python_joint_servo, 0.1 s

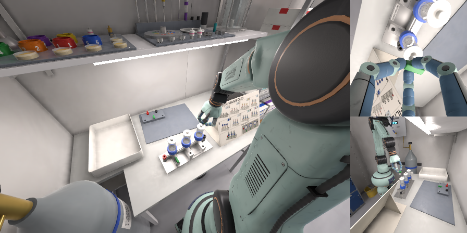R joints 32 0 123 10 45 -38, 343 -186 264, 17 -1 -98, 98 -2 17, 11, tips 0 -13 145, 13 7 146, -11 6 146. Torso joints 318. Base. Camera 39 171 724, 63 -35 -69, -48 -87 0
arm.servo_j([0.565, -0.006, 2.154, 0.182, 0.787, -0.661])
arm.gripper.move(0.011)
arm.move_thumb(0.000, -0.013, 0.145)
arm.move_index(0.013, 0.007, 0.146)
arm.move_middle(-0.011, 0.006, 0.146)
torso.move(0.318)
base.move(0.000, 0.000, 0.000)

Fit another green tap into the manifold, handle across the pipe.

arm.servo_j([0.623, 0.025, 2.270, 0.218, 0.660, -0.778])
arm.gripper.move(0.000)
arm.move_thumb(0.000, -0.007, 0.142)
arm.move_index(0.003, 0.002, 0.141)
arm.move_middle(-0.002, 0.001, 0.141)
